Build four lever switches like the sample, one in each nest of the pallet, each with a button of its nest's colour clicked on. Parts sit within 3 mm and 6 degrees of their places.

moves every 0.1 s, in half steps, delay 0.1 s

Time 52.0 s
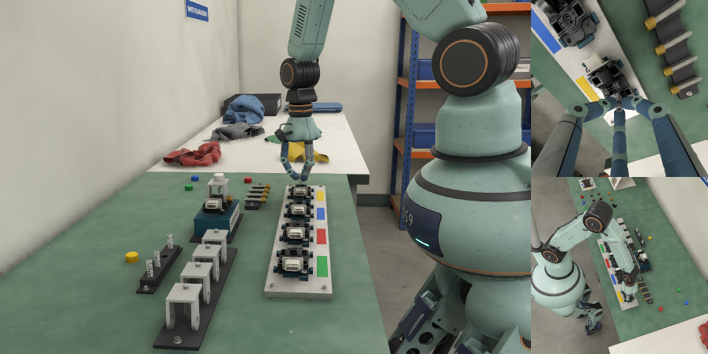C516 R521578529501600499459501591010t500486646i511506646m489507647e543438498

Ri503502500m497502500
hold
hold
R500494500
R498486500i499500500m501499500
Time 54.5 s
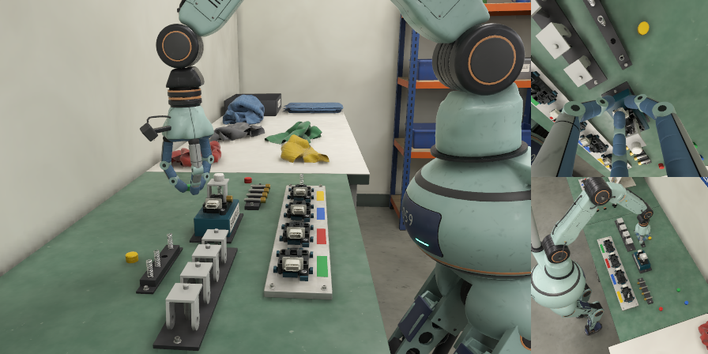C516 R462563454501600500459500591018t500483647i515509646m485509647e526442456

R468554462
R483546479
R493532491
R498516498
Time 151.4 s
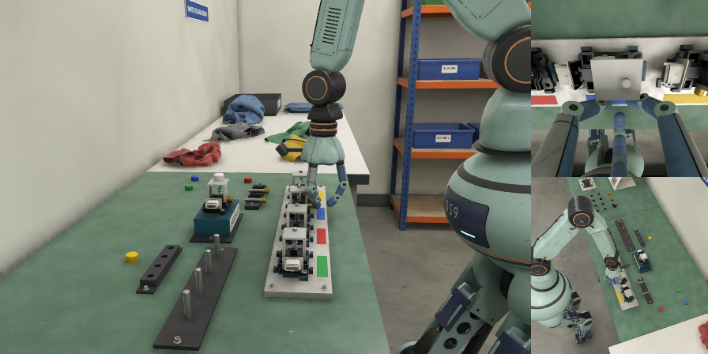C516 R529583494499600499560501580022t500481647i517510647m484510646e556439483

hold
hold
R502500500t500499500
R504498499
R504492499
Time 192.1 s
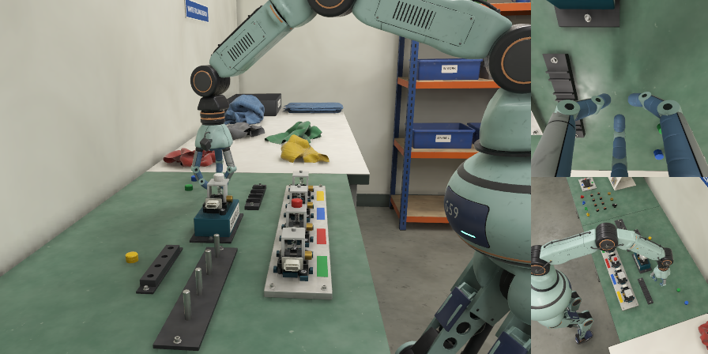C516 R467581525500600500419500558030t500477647i520511646m480512646e536474497

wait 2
B501500500
B504496500
B508489500
B514480500
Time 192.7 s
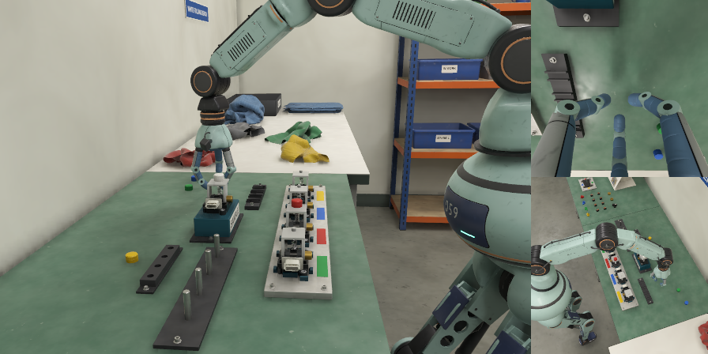C516 R466581525500600500419499558030t500477647i520511646m480512646e535473498

B519474500
B522470500
B523469500
B523469500
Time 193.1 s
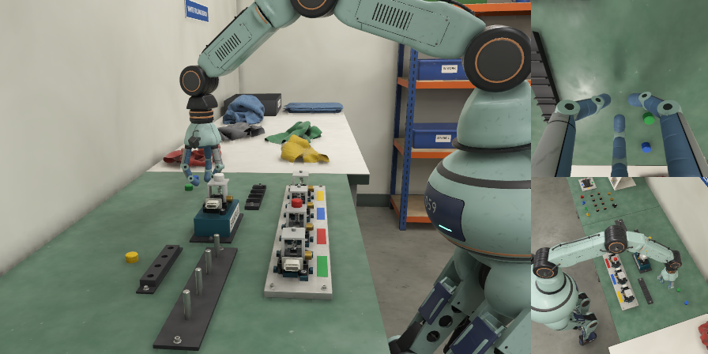C516 R457581535500600500419500558030t500477647i520511646m480512646e526473507

B520472500
B517477500
B512485500
B506493500
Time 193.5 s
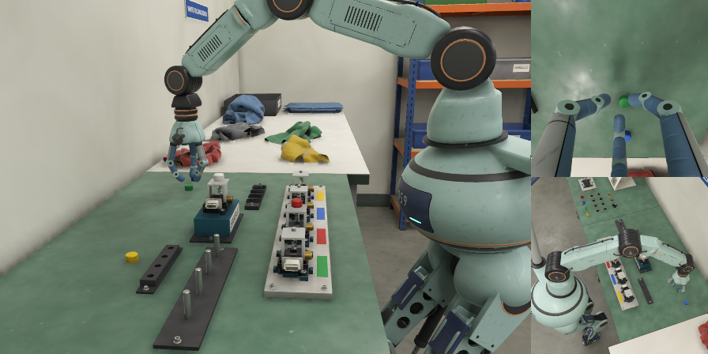C516 R446581546500600500419500558030t500477647i520511646m480512646e515473517

R503498496
hold
hold
hold
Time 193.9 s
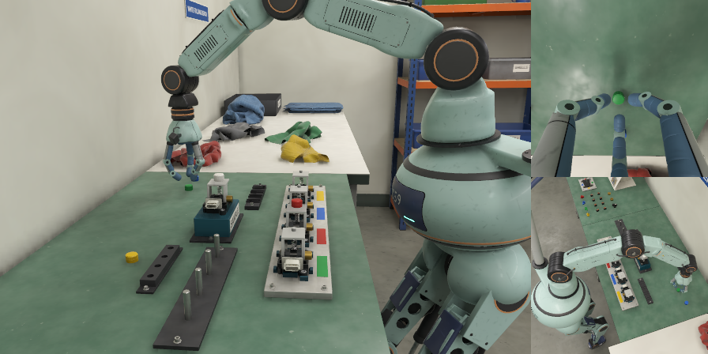C516 R445581547500600500419500558030t500477647i520511646m480512646e514474519

hold
hold
R501516504
R503530509
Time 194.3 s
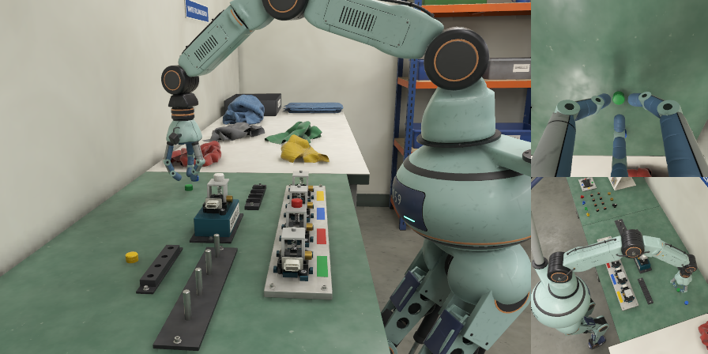C516 R445581547500600500419500558030t500477647i520511646m480512646e514473519

R503532507
R500524502
R500518500
R500512500
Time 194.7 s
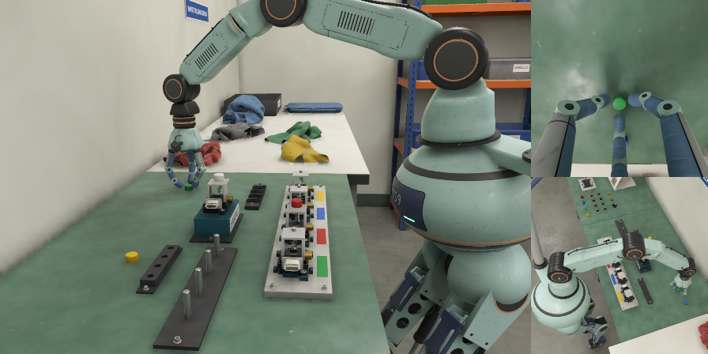C516 R445587548500600500419500558030t500477647i520511646m480512646e513477520

hold
hold
Rt500505500i496498500m504498500
Rm508495500
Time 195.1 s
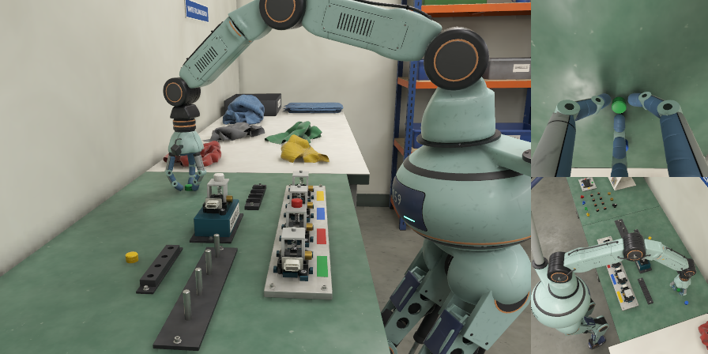C516 R445589548500600500419500558030t500477647i520511646m480512646e512478520

Rt500505500i496498500m503498500
Rt500505500i496498500m504498500
Ri496498500m503498500
Rt500501500i499500500m501500500
Rt500505497i493496496m507496496
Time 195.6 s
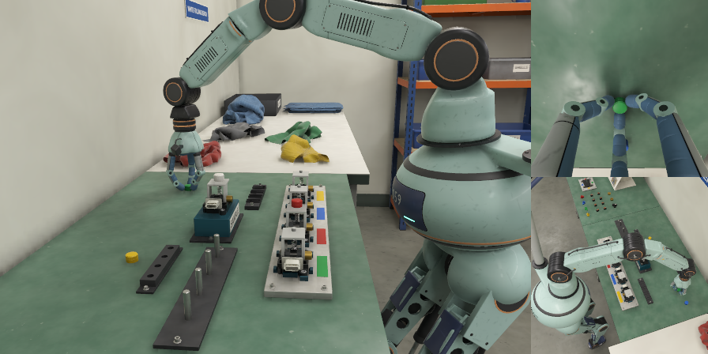C516 R445589548500600500419500558019t500483647i516509647m485509647e512478520

Rt500510495i487492493m512493493
Rt500513493i484490490m516491490
Rm515491491
hold
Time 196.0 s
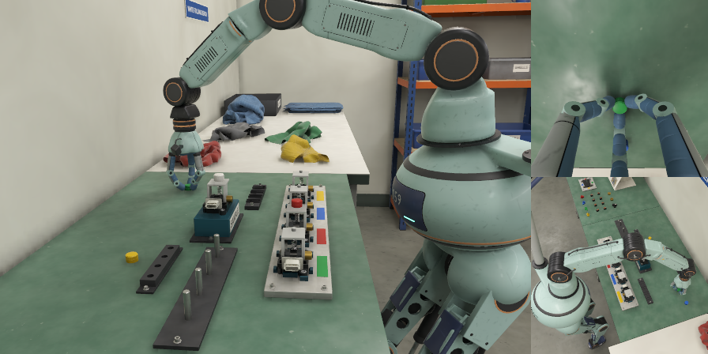C516 R445589548500600500419500558016t500484646i515509646m486508646e512478520

Rm514492492
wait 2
R500494500
R500484498
R503458492
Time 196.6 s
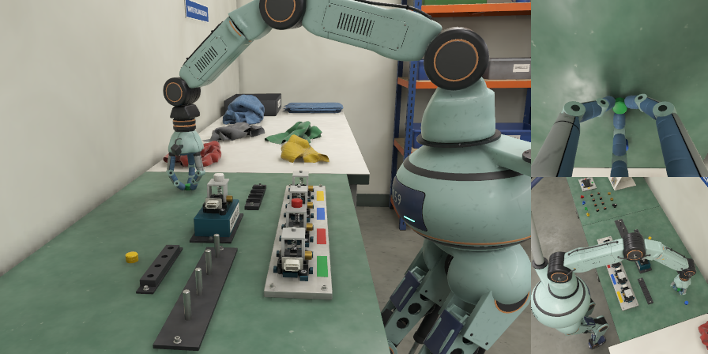C516 R445588548500600500419500558016t500484646i515508646m486508646e512478520

R509434483
R521418463
R532414443
R544422422
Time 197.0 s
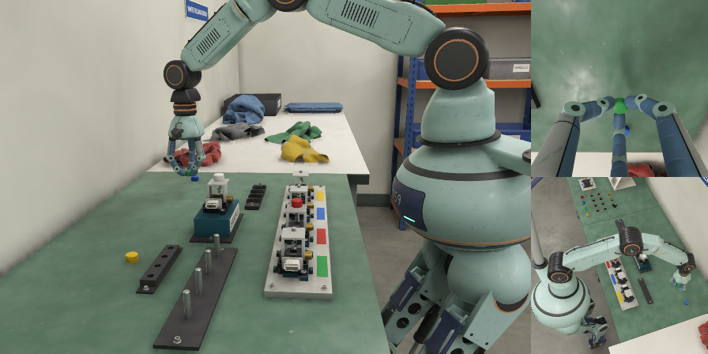C516 R447576544499600500419499558016t500484646i515508646m486508646e516467517

R554440410
R558456400
R561468395
R563478395
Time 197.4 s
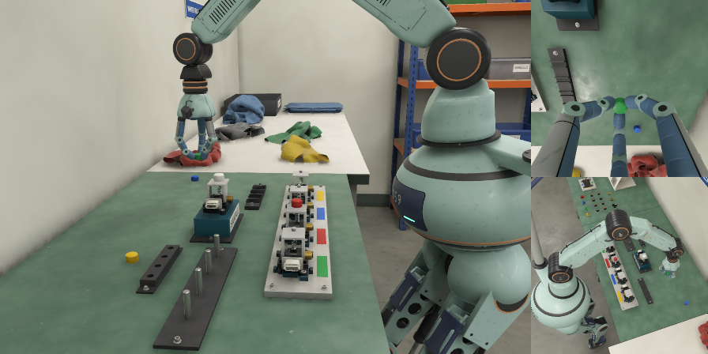C516 R458562525499600501419499558016t500484646i515508646m486508646e526447506

R563482393
R561488393
R561494393
R564498391
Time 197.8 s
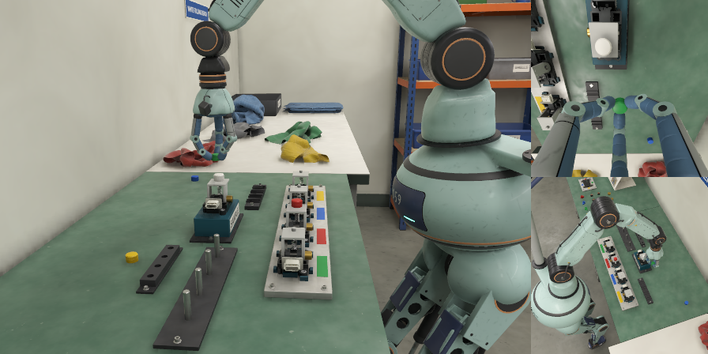C516 R472558502499600501419499558016t500484646i515508646m486508646e536436494

R564500391
R564502391
R561502393
R561504393
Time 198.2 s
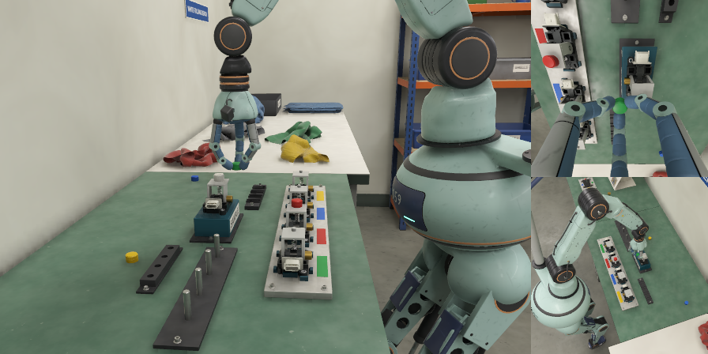C516 R485558479499600501419499558016t500484646i515508646m486508646e543430485

R563508393
R564512391
R561516395
R556524402
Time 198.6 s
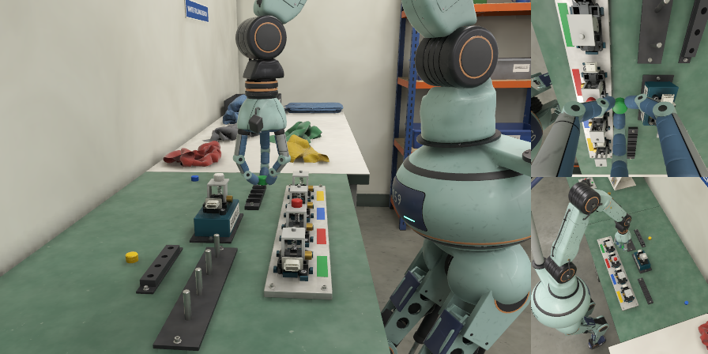C516 R499559455499600501419499558016t500484646i515508646m486508646e549428476

R552530410
R536534433
R523536459
R512528478
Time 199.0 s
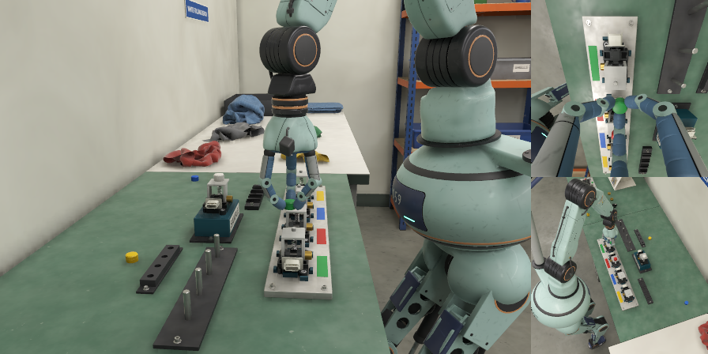C516 R510565437499600500419499558016t500484646i515508646m486508646e549431466

R503514492
R500506498
hold
hold
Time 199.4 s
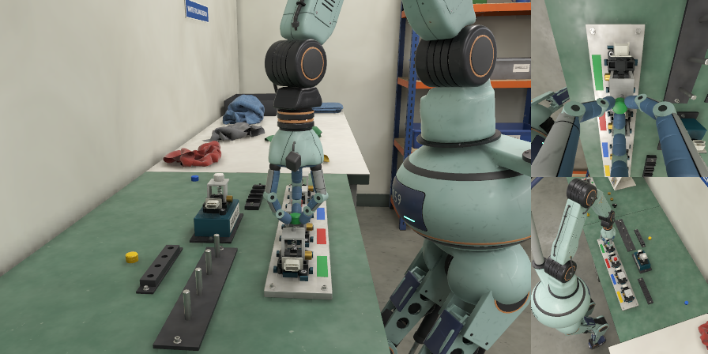C516 R512569434500600500419500558016t500484646i515508646m486508646e547433463

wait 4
R498500498
R495500493
R495506493
R497510495
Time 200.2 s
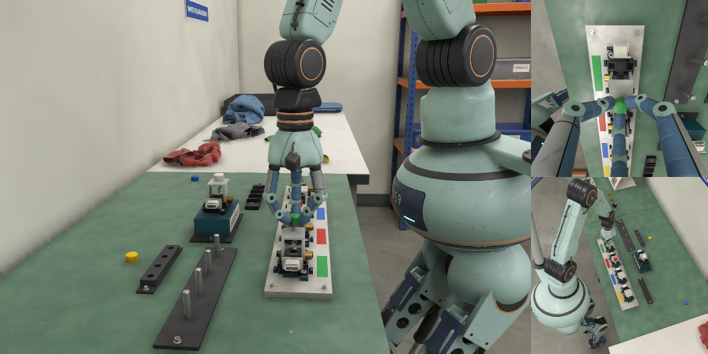C516 R511570433500600500419500558016t500484646i515508646m486508646e547433463

R500510498
R500508500
R500506500
R500506500
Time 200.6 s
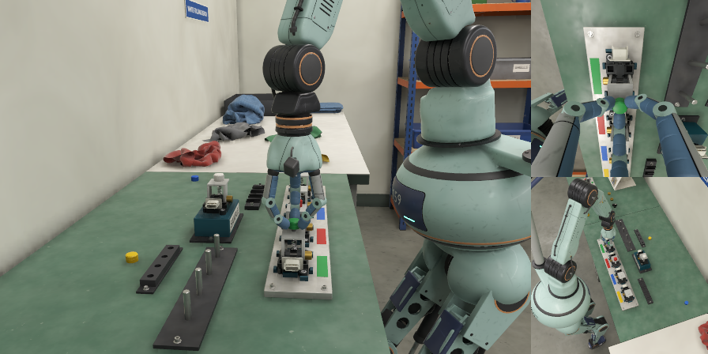C516 R511571432500600500419500558016t500484646i515508646m486508646e546434462

hold
R500504500
hold
hold
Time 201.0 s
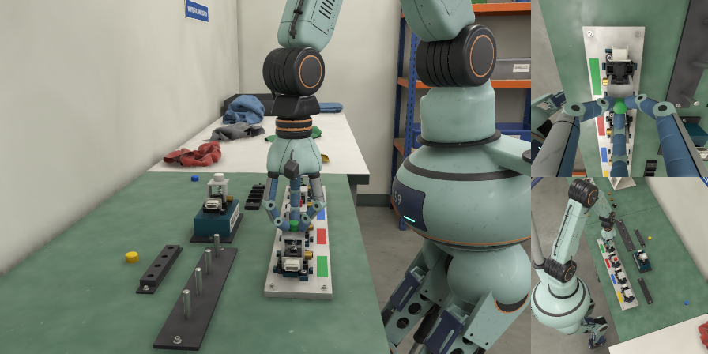C516 R511573432500600500419500558016t500484646i515508646m486508646e545435461

hold
Rt500509496i489492494m511494494
Rt500503499i496497498m504498498
Rt500499500i501501500m499501500
Rt500497500i503502500m497502500
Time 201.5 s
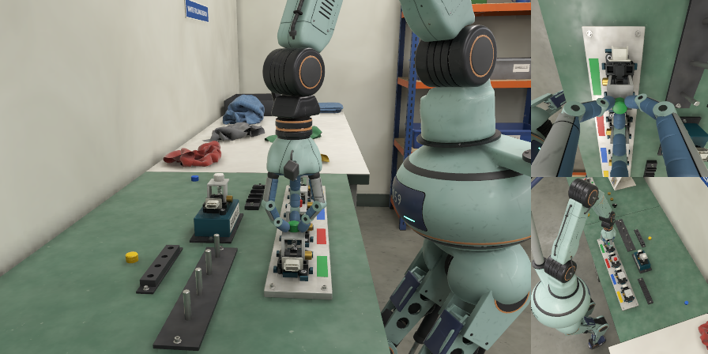C516 R511573432500600499419500558017t500484646i515509646m486508646e545435461

Rt500495500i504502500m496502500
hold
Rt500497500
Rt500498500i501501500m498501500
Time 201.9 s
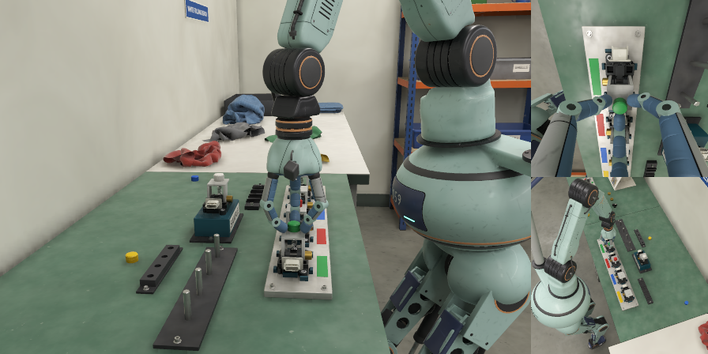C516 R511573432500600499419500558027t500479646i519511646m482510646e545435461

R500498500t500498500i501501500
R500492500m498501500
R500484500t500504501i497498501m503499501
R500482500t500504500
R500484500t500505500i496498500
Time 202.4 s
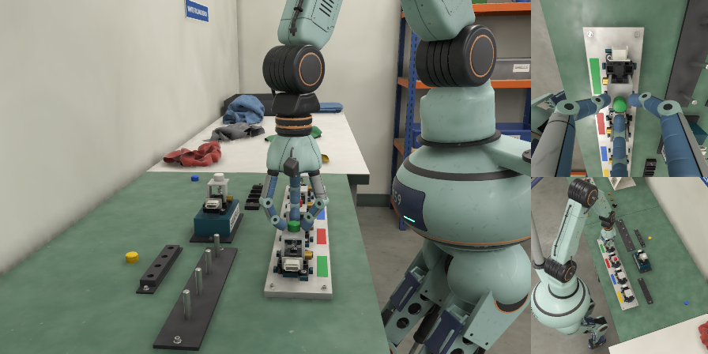C516 R511571432499600499419500558029t500478647i520511646m481511646e546434462

Rt500506500i495497500m504497500
Rt500505500i495497500m505497500
Rt500505500i495497500
Rt500505500i495497500m505497500
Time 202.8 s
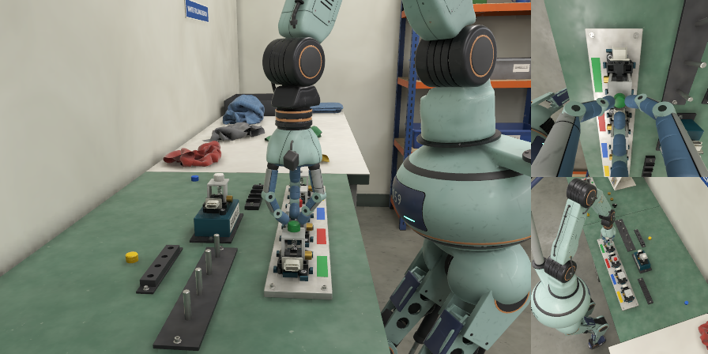C516 R511569432500600499419500558017t500485647i514508647m485509647e547433463

R500502500t500505500i495497500m505497500
R500506500t500505500i495497500m505497500
R498510500t500505500i495497500m505497500
R500514500t500505500i499500499m501500499
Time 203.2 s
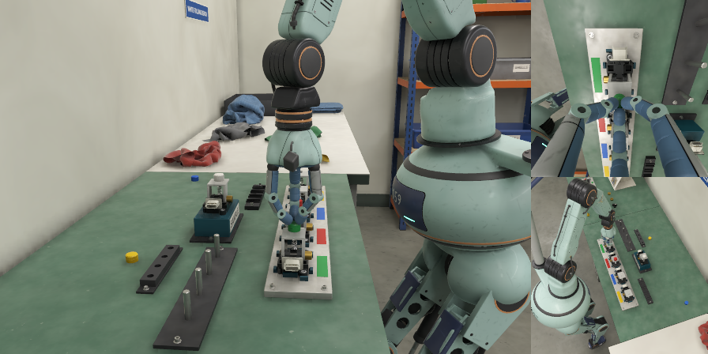C516 R511569432500600499419500558005t500490647i510505647m490506647e547433462

R500520500t500505497i492496495m507496495
R500524500t500505496i491495494m509495494
R500522500
hold
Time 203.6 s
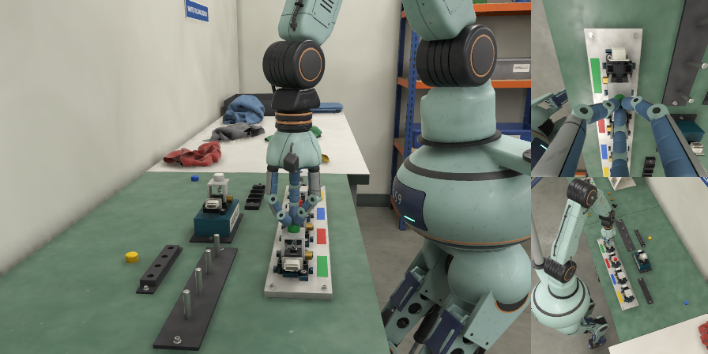C516 R511570432499600499419500558006t500491647i510506647m489506647e546434462

hold
R500516498500500498500
R500510500t500502499i494496497m506496497
R500504500t500497500i500500499m500500499
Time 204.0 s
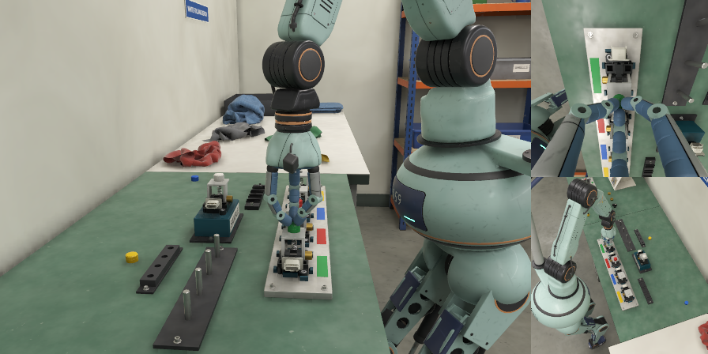C516 R511570432499600499419500558006t500491646i510506647m489506647e546434462

R502498498t500493501i505503500m496502500
R500494498t500492500m496503500
R496488499i506504500m495504500
R481482503t500492500i508504500m493505500
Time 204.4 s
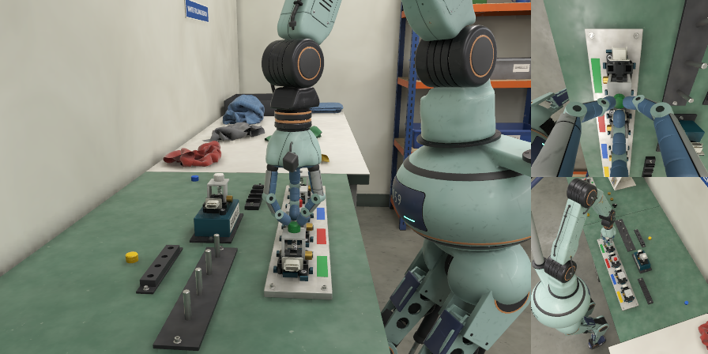C516 R511569432500600499419500558015t500484647i513508647m486507647e547433462

R461480503
R432484504
R407488508
R393492510
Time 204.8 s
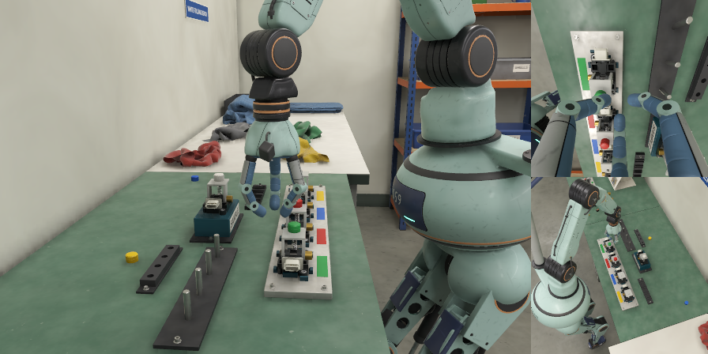C516 R500565433500600499419500558029t500477647i520511646m481511646e545434464

R387496509
R385500508
R387502509
R385506510
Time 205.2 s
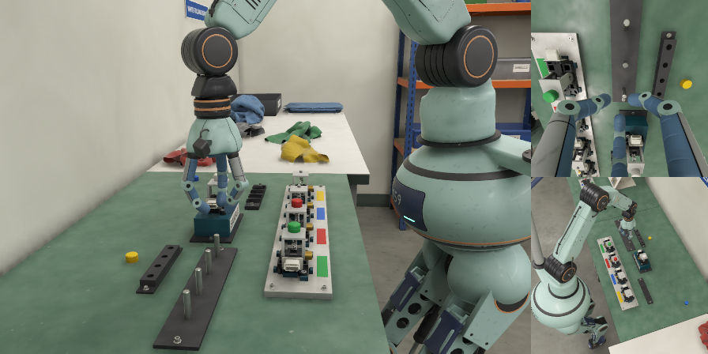C516 R475564435501600500419501558030t500477647i520511646m480512646e535442465

R387512509
R387524509
R393534510
R410548507
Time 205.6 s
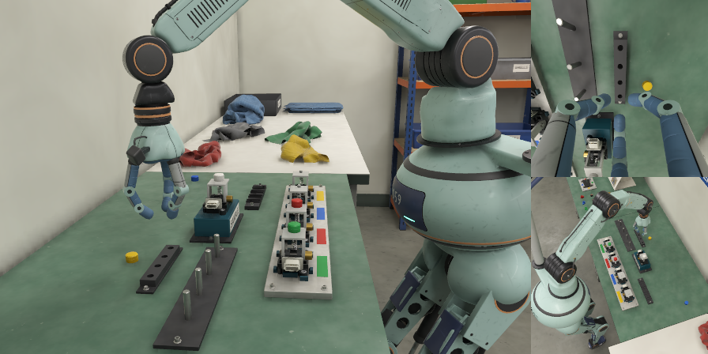C516 R451568437501600500419501558030t500477647i520511646m480512646e522458464

R430560504
R455560502
R477548502
R492530501
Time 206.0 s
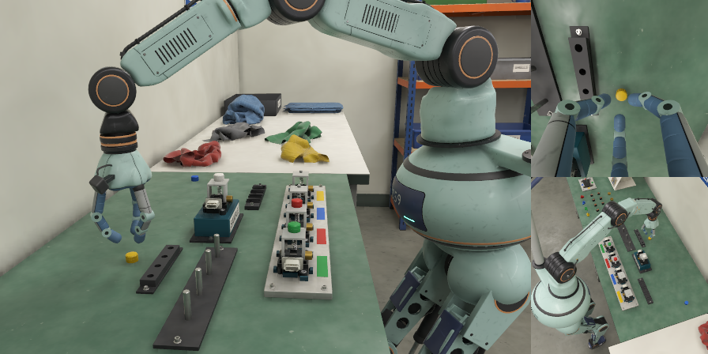C516 R438579438501600500419501558030t500477647i520511646m480512646e512478464

R498516500
hold
R500502498
hold
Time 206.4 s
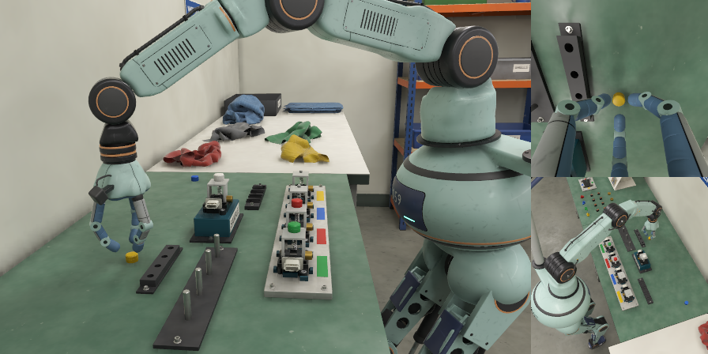C516 R437582438500600500419500558030t500477647i520511646m480512646e511482464

hold
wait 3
R501510504
R503520509
R503524507
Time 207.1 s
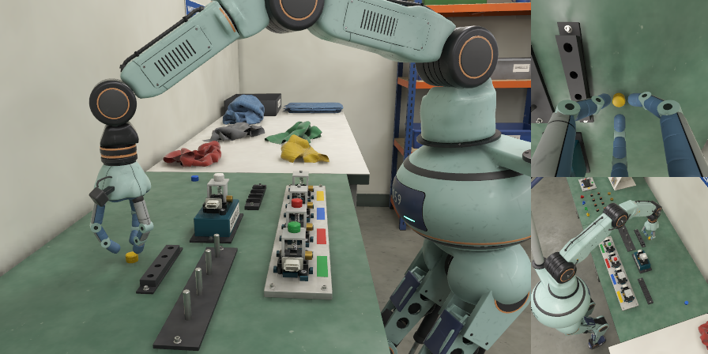C516 R437584439500600500419500558030t500477647i520511646m480512646e511482464

R500520500
R500518500
R500512500
hold
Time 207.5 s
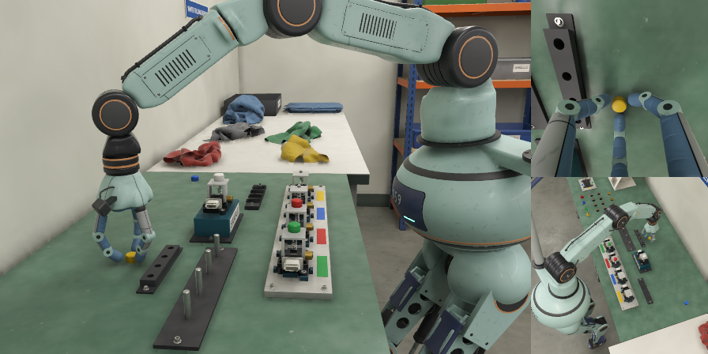C516 R437588439500600500419500558030t500477647i520511646m480512646e510484464

hold
Rt500505500i496498500m504497500
hold
Rt500505500i496498500
Rt500505500i496498500m504498500
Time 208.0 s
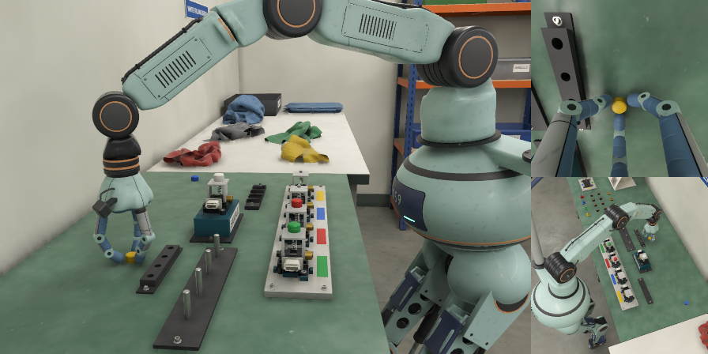C516 R437588439500600500419500558024t500481647i518510647m482510647e510485464

Rt500504500i496498500m504498500
Rt500501500i498499500m501500500
Rt500505497i494496496m507496496
Rt500510495i488493493m512492493
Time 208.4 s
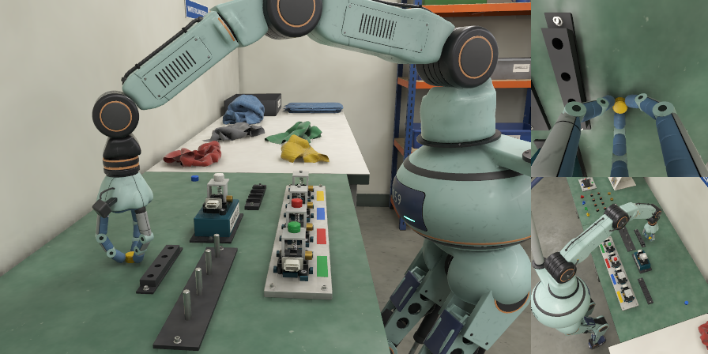C516 R437588439500600500419500558019t500483647i516509647m484509647e510484464

Rt500513493i484491490m517490490
Rm515491491
Ri485492492m515491491
hold
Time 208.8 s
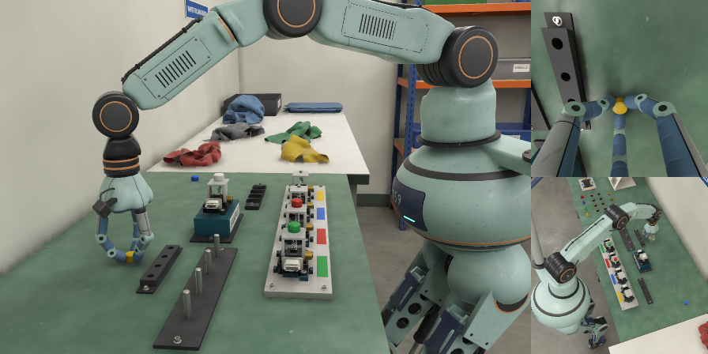C516 R437588439500600500419500558016t500485646i514508646m486509646e510485464

hold
R500496500
R502486500
R505462505
R510438510
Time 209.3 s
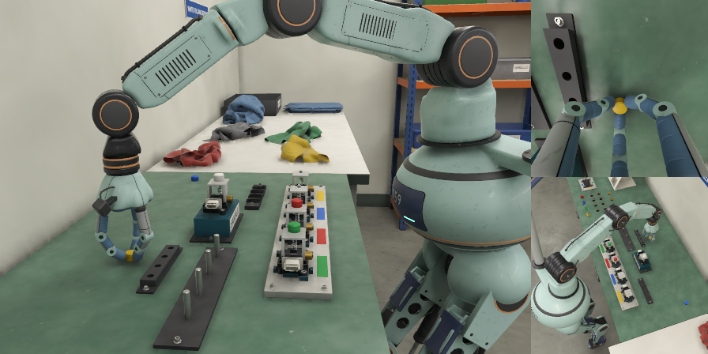C516 R438587439500600500419500558016t500485646i514508646m486509646e510483464

R524422526
R539416541
R555422558
R565436570
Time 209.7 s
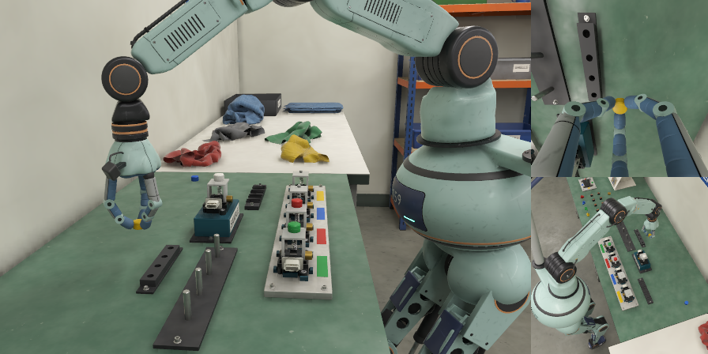C516 R443572444499600500419500558016t500485646i514508646m486509646e515467468

R574454578
R577466582
R579474583
R581482585
